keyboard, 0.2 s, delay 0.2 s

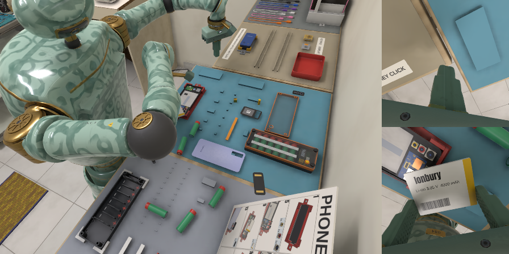R -127 548 536, -2 100 0, 33 0 -94, 79. L 64 539 844, 0 100 1, -91 1 -41, 0. Base. Camera 610, -7 77 63, 100 9 0

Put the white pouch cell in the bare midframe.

R> d15 f3 w36 e15 x4
